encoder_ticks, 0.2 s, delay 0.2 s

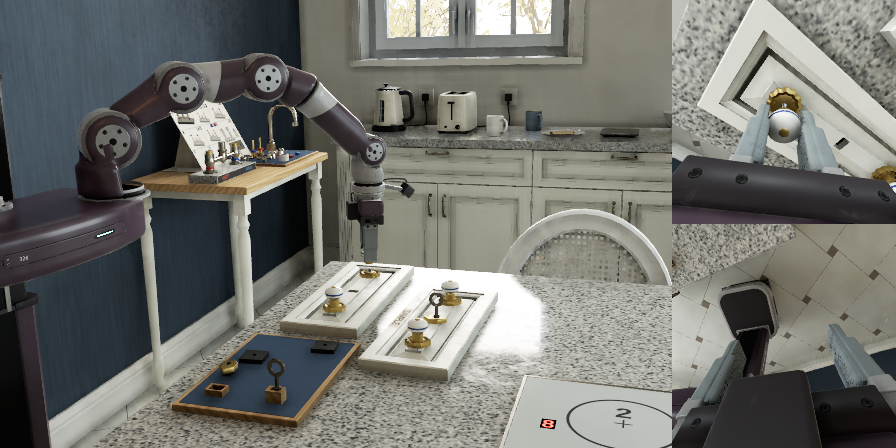R joints 30 -4 11 126 0 46 -30, 288 -318 286, 0 0 -100, 0 -100 0, 94. L joints 52 57 17 59 -1 47 166, 377 597 70, -1 0 -100, 61 -80 -1, 33. Torso joints 786. Base. Camera 1188 -900 551, -50 84 -24, 86 50 -3
2387,1999,2178,3487,2048,2576,1709,94,2639,2702,2239,2719,2037,2586,3937,33,786,0,0,2048

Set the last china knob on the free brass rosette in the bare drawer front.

2387,1999,2178,3487,2048,2576,1709,94,2638,2725,2240,2705,2037,2574,3938,27,786,0,0,2048
